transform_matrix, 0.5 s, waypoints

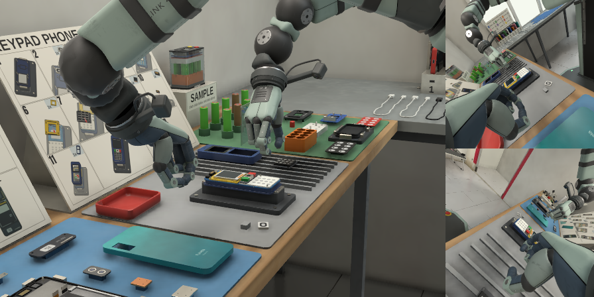R 447 -53 49, -14 -2 -99, 0 100 -2, 22, tips 14 15 91, 14 63 92, 5 36 62, -8 34 55. L 475 212 67, -28 0 -96, 1 100 0, 0, tips 15 -33 90, 17 -42 91, 5 -36 58, -8 -35 51. Base. Camera 62 909 354, 43 -86 -28, -90 -44 -2
right matrix: -0.990 -0.004 -0.141 0.447 -0.001 1.000 -0.021 -0.053 0.141 -0.021 -0.990 0.049; gripper: 0.022; thumb: 0.014 0.015 0.091; index: 0.014 0.063 0.092; middle: 0.005 0.036 0.062; ring: -0.008 0.034 0.055
left matrix: -0.960 0.012 -0.280 0.475 0.012 1.000 0.002 0.212 0.280 -0.001 -0.960 0.067; gripper: 0.000; thumb: 0.015 -0.033 0.090; index: 0.017 -0.042 0.091; middle: 0.005 -0.036 0.058; ring: -0.008 -0.035 0.051
base: 0.000 0.000 0.000

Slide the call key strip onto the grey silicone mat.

right matrix: -0.998 -0.004 -0.065 0.440 -0.003 1.000 -0.016 0.062 0.065 -0.016 -0.998 0.048; middle: 0.005 0.037 0.062
left matrix: -0.960 0.012 -0.280 0.475 0.012 1.000 0.001 0.213 0.280 -0.002 -0.960 0.067; thumb: 0.015 -0.034 0.089; index: 0.016 -0.041 0.090
